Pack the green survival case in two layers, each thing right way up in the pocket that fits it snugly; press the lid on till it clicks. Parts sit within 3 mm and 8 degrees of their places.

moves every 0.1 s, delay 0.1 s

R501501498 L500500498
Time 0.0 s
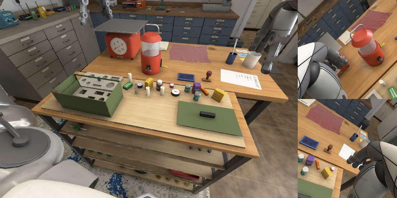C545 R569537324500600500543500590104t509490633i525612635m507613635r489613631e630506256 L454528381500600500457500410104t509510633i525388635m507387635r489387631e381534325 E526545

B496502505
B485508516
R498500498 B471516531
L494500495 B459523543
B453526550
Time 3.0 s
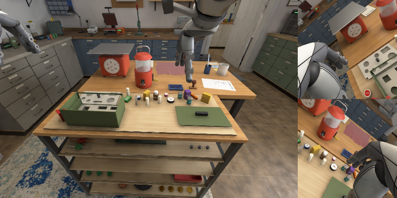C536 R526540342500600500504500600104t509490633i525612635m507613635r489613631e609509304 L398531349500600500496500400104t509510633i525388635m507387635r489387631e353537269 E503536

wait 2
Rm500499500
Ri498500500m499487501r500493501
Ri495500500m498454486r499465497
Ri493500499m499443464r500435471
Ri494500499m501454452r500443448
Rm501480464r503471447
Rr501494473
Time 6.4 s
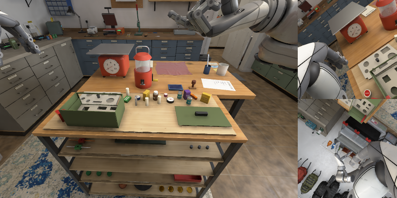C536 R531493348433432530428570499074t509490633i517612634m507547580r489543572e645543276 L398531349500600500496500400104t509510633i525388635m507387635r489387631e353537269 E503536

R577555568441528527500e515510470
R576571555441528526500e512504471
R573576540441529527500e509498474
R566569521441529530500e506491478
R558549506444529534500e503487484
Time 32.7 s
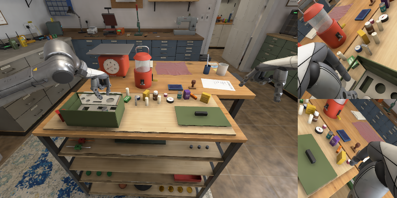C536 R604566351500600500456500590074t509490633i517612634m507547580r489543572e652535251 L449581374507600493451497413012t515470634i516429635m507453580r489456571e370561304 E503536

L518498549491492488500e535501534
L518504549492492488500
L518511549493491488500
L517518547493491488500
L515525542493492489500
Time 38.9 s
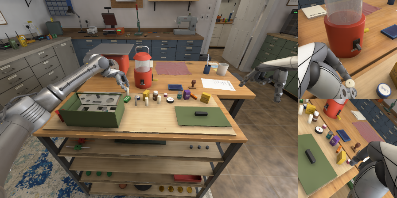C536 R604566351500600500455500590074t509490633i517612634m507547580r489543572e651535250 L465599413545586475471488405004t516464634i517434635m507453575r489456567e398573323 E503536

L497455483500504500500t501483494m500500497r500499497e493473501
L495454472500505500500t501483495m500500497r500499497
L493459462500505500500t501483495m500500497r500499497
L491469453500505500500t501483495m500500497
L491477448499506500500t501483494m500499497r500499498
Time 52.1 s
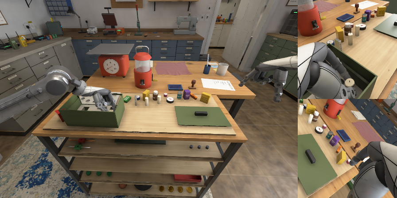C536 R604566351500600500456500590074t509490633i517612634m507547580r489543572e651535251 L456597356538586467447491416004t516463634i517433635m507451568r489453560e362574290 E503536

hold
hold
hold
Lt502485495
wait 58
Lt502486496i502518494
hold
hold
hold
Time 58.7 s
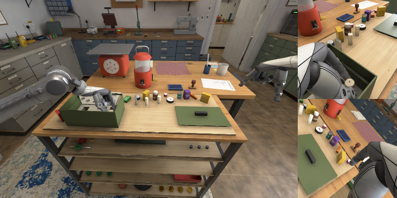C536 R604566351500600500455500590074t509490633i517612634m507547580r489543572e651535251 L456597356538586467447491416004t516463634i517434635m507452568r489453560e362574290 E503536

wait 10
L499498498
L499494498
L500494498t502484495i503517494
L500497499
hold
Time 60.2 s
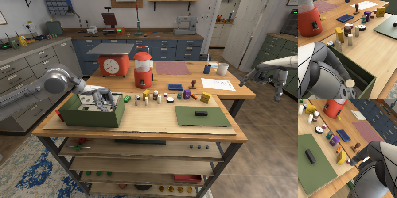C536 R604566351500600500455500590074t509490633i517612634m507547580r489543572e652535250 L456595355538586467447491416005t516464634i517434635m507452568r489453560e362573290 E503536

hold
hold
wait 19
L500501499501501499500
L500501499502503499500
L500501499502504498500
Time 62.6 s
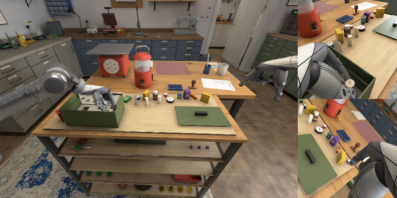C536 R604566351500600500455500590074t509490633i517612634m507547580r489543572e651535250 L456595355538586467446492416005t516464634i517434635m507452568r489453560e362573290 E503536

L500500500502504498500
L500501500502504498500
L500501499501503498500
L500501499501503498500
L500501499501503498500
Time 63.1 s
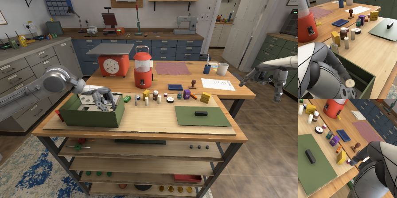C536 R604566351500600500455500590074t509490633i517612634m507547580r489543572e652535250 L457595356539586467440497420005t516464634i517434635m507452568r489453560e362575290 E503536

L499501499501502499500
hold
hold
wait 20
L500502499
L500504499
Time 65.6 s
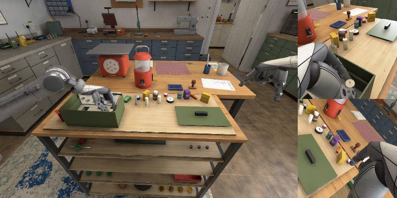C536 R604566351500600500455500590074t509490633i517612634m507547580r489543572e652535250 L456595356539586467439498421005t516464634i517434635m507452568r489453560e362576290 E503536

L500505499
L499504499
L499503499
L500504500
L500504499
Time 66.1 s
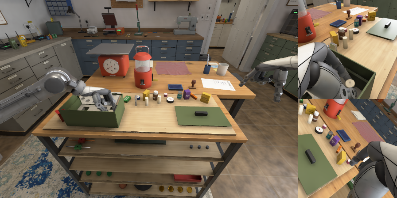C536 R604566351500600500455500590074t509490633i517612634m507547580r489543572e652535250 L456597356539586467439498421005t516464634i517434635m507452568r489453560e362577290 E503536

L500504499
hold
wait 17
Li502516495
hold
hold
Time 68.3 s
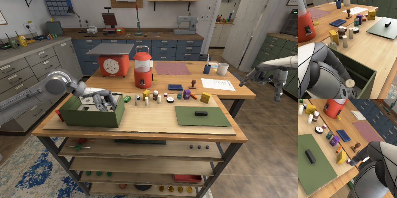C536 R604566351500600500455500590074t509490633i517612634m507547580r489543572e652535250 L457598356539586467439498421005t516464634i517434635m507452568r489453560e362577289 E503536

hold
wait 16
L499504499
L499508499501500499500
L500509499
L500508499t502487496i502512496
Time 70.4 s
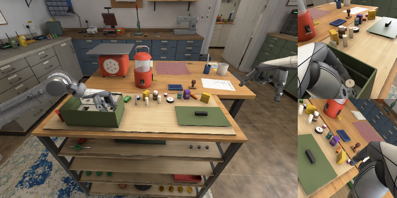C536 R604566351500600500455500590074t509490633i517612634m507547580r489543572e652535250 L457600356540586468438499421005t516464634i517434635m507452568r489453560e362579289 E503536

Lt501496499i501504499
Lt500501500i500499500
hold
Lt500501500i500499500
hold
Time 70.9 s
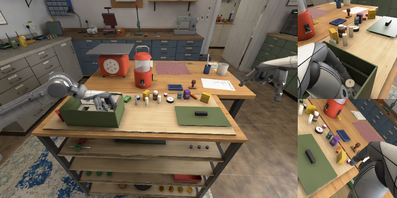C536 R604566351500600500456500590074t509490633i517612634m507547580r489543572e652535250 L457601356540586468439499421008t516466634i517432636m507452568r489453560e362579289 E503536

Lt500502500i500497500
Lt499504500i499496500
hold
Li500499500m500502503r500502504
L500499499m500503505r500503507
L500490499m500500506r500503507
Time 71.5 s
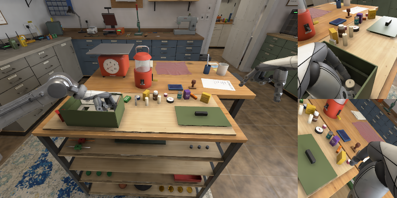C536 R604566351500600500455500590074t509490633i517612634m507547580r489543572e652535250 L457601356540586468439499421013t515470635i516429636m507452568r489454561e362579288 E503536

L499479499t500501500i500499500m500500504r500501506
L499464499t500504500i500497500m500500503r500500504
L502455500m499500502r500500503
L514456506m499500502
L528464514501499501500m500500502
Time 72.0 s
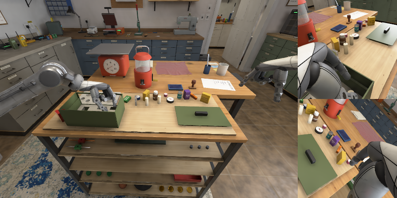C536 R604566351500600500455500590074t509490633i517612634m507547580r489543572e652535250 L457587356540586468439499421017t515473634i517426636m507454575r489456570e362572291 E503536

L540476521502499502500m500500502
L547486524502499502500m500500502
L549493525502498502500m500500503
L549497525503498502500
L550499525503498502500m500499502
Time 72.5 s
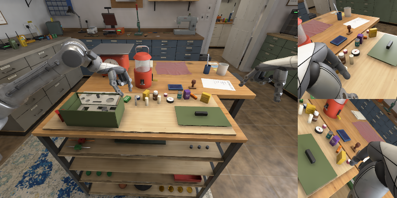C536 R604566351500600500456500590074t509490633i517612634m507547580r489543572e651535250 L477575367538588470440498420018t515474634i517425636m507454578r489456571e379568311 E503536

L550501525503498502500
L549504526503498502500
L549506525503498502500
L549507525503498502500
L549508525503498502500
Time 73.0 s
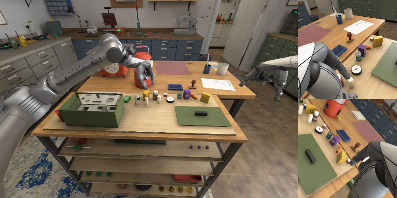C536 R604566351500600500456500590074t509490633i517612634m507547580r489543572e651535250 L503575381534590474442498419018t515474634i517425636m507453580r489456571e403566327 E503536

L548511525503498501500
L548513525503498501500e551493512
L547516525503497502500
L546519524503497502500
L543525522503498502500
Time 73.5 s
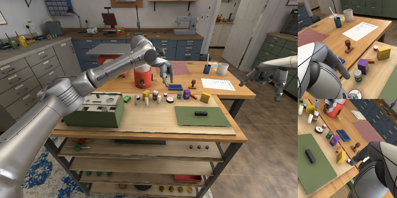C536 R603566351500600500456500590074t509490633i517612634m507547580r489543572e651535250 L529581395531592477444499417018t515474634i517425636m507453580r489456571e430563334 E503536

L537529520503498501500
L524529513503498501500
L512525506
L503516502
hold
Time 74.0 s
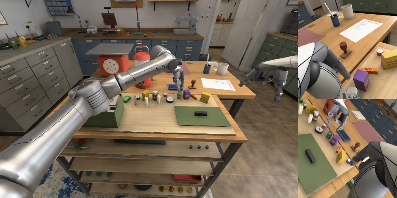C536 R603566351500600500456500590074t509490633i517612634m507547580r489543572e651535250 L545594403529594481446499416018t515474634i517425636m507453580r489456571e450565335 E503536

hold
hold
hold
hold
hold
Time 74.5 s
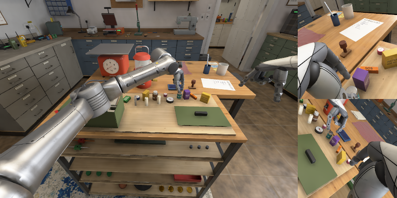C536 R603566351500600500456500590074t509490633i517612634m507547580r489543572e651535250 L545595404529594482447500416018t515474634i517425636m507453580r489456571e450566334 E503536

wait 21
L498505499
L498510499
L498512498
L498512498
L499511499
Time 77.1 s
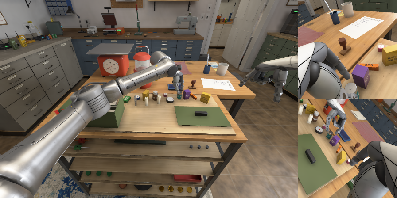C536 R603566351500600500455500590074t509490633i517612634m507547580r489543572e651535250 L545599404529594482447500416018t515474634i517425636m507453580r489456571e450568334 E503536

L499510499
L499506499
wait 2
Lt500497500i499502500
Lt501494500i500506500
hold
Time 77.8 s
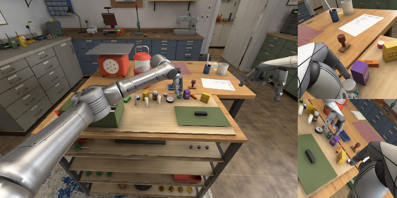C536 R603566351500600500455500590074t509490633i517612634m507547580r489543572e651535250 L545602404529594482447500416017t515472634i516426636m507453580r489456571e450571334 E503536

Lt501495500i500506500
Lt500499499i500502499
Lt501493498i501508498m500500499r500500499
Lt501486496i502514496m500500496r500500497
Lt502482495i503517495
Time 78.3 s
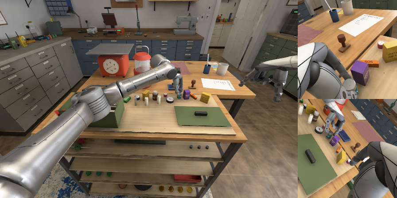C536 R603566351500600500455500590074t509490633i517612634m507547580r489543572e651535250 L545602404529594482447500416011t515469634i517431635m507453580r489456571e450571334 E503536

L499498498t501482495m500500496r500500497
L499490498t501482495i502517495m500500497r500500497
L496479498t502482495m500500497r500500497
L487469494t502482495i502517494m500500497r500500497e489479504
L477464488t502482495m500500497r500499497
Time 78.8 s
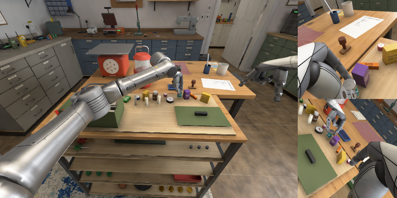C536 R603566351500600500455500590074t509490633i517612634m507547580r489543572e651535250 L544597404529594482447500415010t515468634i516432636m507453574r489456565e447567335 E503536

L465466484t502482495m500500497r500499497
L457472481t502483495m500500497r500499497
L453477479t502482495m500500497r500499498
L452480478t502482495m500499497
L451483478t501482495r500498499
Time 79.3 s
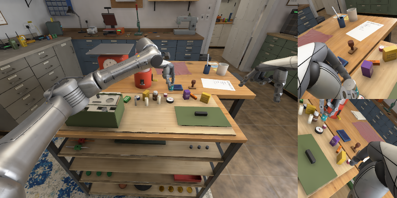C536 R603566351500600500455500590074t509490633i517612634m507547580r489543572e651535250 L525581395529594483447501415010t515468634i517432635m507453569r489455561e424564333 E503536

L450485477t501482495
L450488477t501482495
L449489477t501482495e455492484
L449490477t501482495
L448491477t501482495
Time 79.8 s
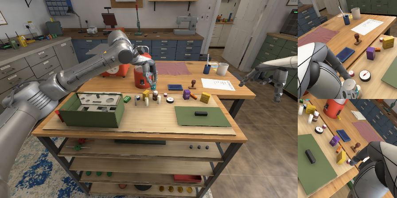C536 R603566351500600500455500590074t509490633i517612634m507547580r489543572e651535250 L502574385529594483447501415010t515468634i517432635m507452568r489453560e404563327 E503536

L448493477t501482495
L448495477t501482495
L448496477t501482495
L448498477t501482495
L448501476t501482495
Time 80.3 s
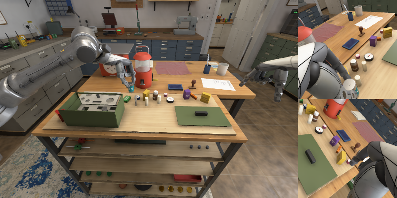C536 R604566351500600500455500590074t509490633i517612634m507547580r489543572e651535250 L476570373530594483447501415010t515468634i517432635m507452568r489453560e381561313 E503536

L451508478t501482495
L467526485t501482495
L485543493t501482495
L496548498t501482495
L499543499t501482495
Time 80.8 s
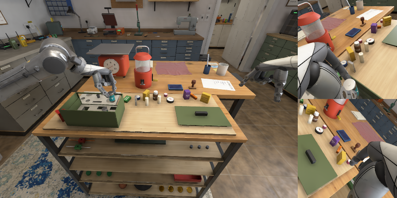C536 R604565351500600500455500590074t509490633i517612634m507547580r489543572e652535251 L457580365530594482447501415010t515468634i517432635m507452568r489453560e366565298 E503536

L500533499t501482495
L500523498t501482495
L500512498t501482495
Lt501482495
Lt501482495
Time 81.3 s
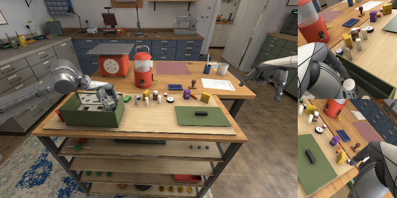C536 R604566351500600500455500590074t509490633i517612634m507547580r489543572e652535250 L457595365529594482446500416010t515468634i517432635m507452568r489453560e365572295 E503536

Lt501482495
Lt501482495
Lt501482495
Lt501482495
Lt501482495
Lt501482495
Lt501482495
Lt501482495
Lt501482495
Lt501482495
Lt501482495
Lt501482495
Lt501482495
Lt501482495
Lt501482495
Lt501482495
L499501500t501482495
L499502500501500501500t501482495
L499504499502500501500t501482495
L500504499502500501500t501482495
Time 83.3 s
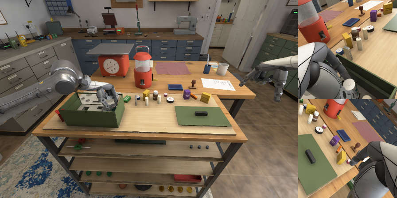C536 R604566351500600500455500590074t509490633i517612634m507547580r489543572e652535250 L457595365528594482447500416010t515468634i517432635m507452568r489453560e365572295 E503536

L500504499t501482495
L500503499t501482495
L499504499t501482495
L499504499t501482495
L500504499t501482495
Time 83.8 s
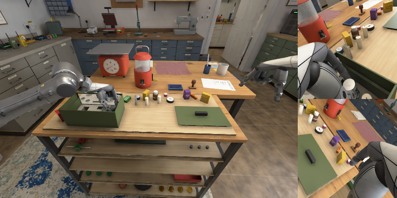C536 R604566351500600500455500590074t509490633i517612634m507547580r489543572e651535250 L457597365528595484447501416010t515468634i517432635m507452568r489453560e365573294 E503536

L500502499t501482495
Lt501482495
Lt501482494
Lt501482494
Lt501482495
Lt501482495
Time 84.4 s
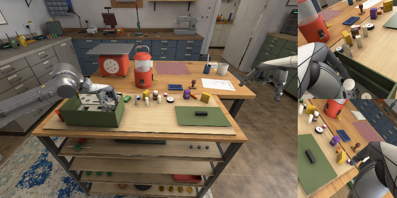C536 R604566351500600500455500590074t509490633i517612634m507547580r489543572e652535250 L457598365528595484447501416010t515468634i517432635m507452568r489453560e365574294 E503536

Lt501482495
Lt501482495
Lt501482495
Lt501482495
Lt501482495
Lt501482495
Lt501482495
Lt501482495
Lt501482495
Lt501482495
Lt501482495
Lt501482495
Lt501482495
L500501499t501482494
L500504499501500501500t501482494
L500507499502500502500t501482495
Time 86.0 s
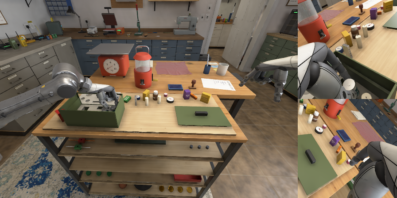C536 R604566351500600500455500590074t509490633i517612634m507547580r489543572e652535250 L457598365528595484447501415010t515468634i517432635m507452568r489453560e365574294 E503536

L499508499t501482495
L499507498t500487497i502511497
L499505499t500496499i500503499
L500502499t500500499i500499500
Lt500501500
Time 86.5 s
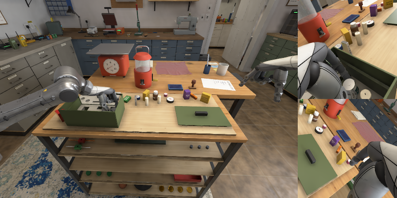C536 R604566351500600500455500590074t509490633i517612634m507547580r489543572e652535250 L457601365526595485447502416011t515469634i517431636m507452568r489453560e365575294 E503536

hold
Lt500501500i500499500
Lt500503500i500497500
Lt500504500i500496500
Lt500502500m500501503r500501502
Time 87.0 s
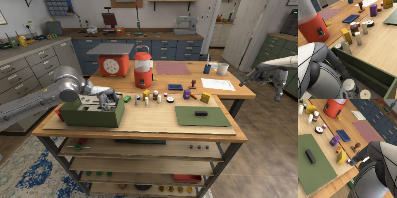C536 R604566351500600500455500590074t509490633i517612634m507547580r489543572e652535250 L457601365526595485447502416016t515472634i517428636m507452568r489453560e365575294 E503536

Lm500501506r500503506
L499499499t501497500i500503500m500501512r500503511
L497490499501500501500t500498500i500502500
L494480498t500493499i500506499m500500505r500500504
L485471497502501503500t500499500i499502500m499500502r500500501
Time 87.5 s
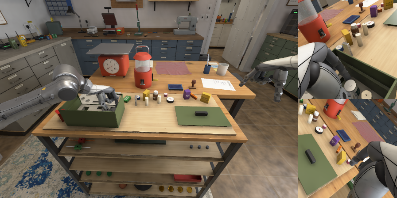C536 R604566351500600500455500590074t509490633i517612634m507547580r489543572e652535250 L456597365525596486447502416013t515470634i517429635m507453580r489456571e364573294 E503536

L474467496502502504500i500501500
L464469495502502504500t500495499i501506499m500500499r500500499e485467483
L457474495503502505500t500499500i500501500m500499500r500501500
L453479495503502506500t500498499i500503499r500501500
L451484494503502506500t500501501i499497501m500500501r500500501
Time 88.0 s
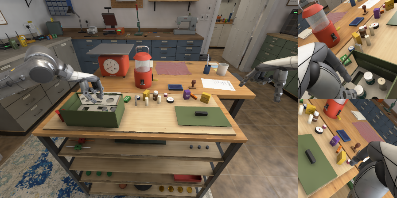C536 R604566351500600500455500590074t509490633i517612634m507547580r489543572e652535250 L437582363517598490444501417008t516467634i517433635m507453580r489457571e356558284 E503536

L450488494503502505500t500501501
L449492494503502505500
L449496493503502506500
L449500494503502506500
L449506494503502506500
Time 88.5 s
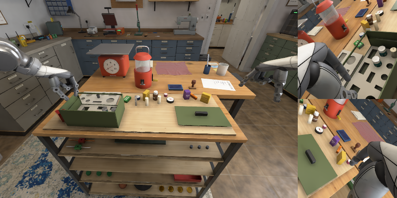C536 R604566351500600500455500590074t509490633i517612634m507547580r489543572e652535251 L410578360507600496440501420010t515468634i516431636m507453580r489457572e350548267 E503536

R500501499 L453513494503502506500
L464525495503501505500
L477533496502501503500
L489532498
L497524499
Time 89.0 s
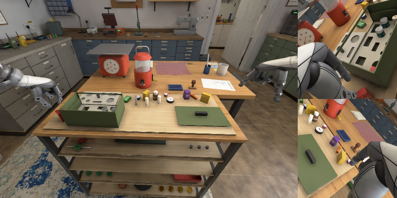C536 R604566351500600500455500590074t509490633i517612634m507547580r489543572e652536251 L393590359501600500438500421010t515468634i516430636m507453580r489457572e348544257 E503536

L501513499
hold
hold
hold
L500501499
hold
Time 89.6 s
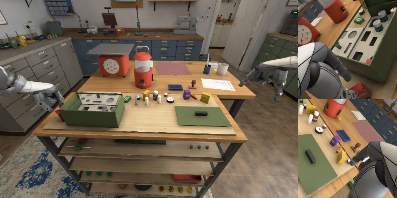C536 R604566351500600500455500590074t509490633i517612634m507547580r489543572e652536251 L393594359500600500439500421010t515468634i516430636m507453580r489457572e348545257 E503536

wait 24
L500501499
L500505499
L500510498
L500512498
L500512499
L500511499
